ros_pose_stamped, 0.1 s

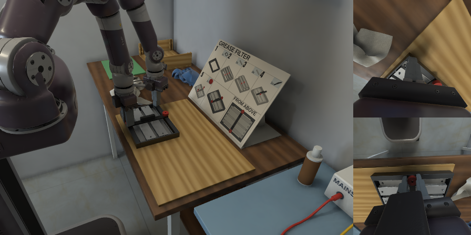R 314 87 56, 0 0 -100, -14 99 0, 23. L 468 185 45, 1 0 -100, 54 -84 0, 0. Base. Camera 140 -712 613, 35 75 -56, 91 -43 0
right_pose: {position: {x: 0.3144, y: 0.0869, z: 0.0564}, orientation: {x: -0.071, y: 0.997, z: 0.002, w: 0.000}}
right_gripper: {position: 0.0233}
left_pose: {position: {x: 0.4677, y: 0.1851, z: 0.0453}, orientation: {x: 0.960, y: 0.280, z: 0.002, w: 0.001}}
left_gripper: {position: 0.0000}
base: {forward: 0.0000, left: 0.0000, turn_left: 0.000}

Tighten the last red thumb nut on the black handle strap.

right_pose: {position: {x: 0.3148, y: 0.0868, z: 0.0567}, orientation: {x: 0.190, y: 0.982, z: 0.001, w: 0.000}}
right_gripper: {position: 0.0152}
left_pose: {position: {x: 0.4678, y: 0.1848, z: 0.0437}, orientation: {x: 0.960, y: 0.280, z: 0.003, w: 0.001}}
left_gripper: {position: 0.0002}
base: {forward: -0.0001, left: 0.0001, turn_left: 0.000}
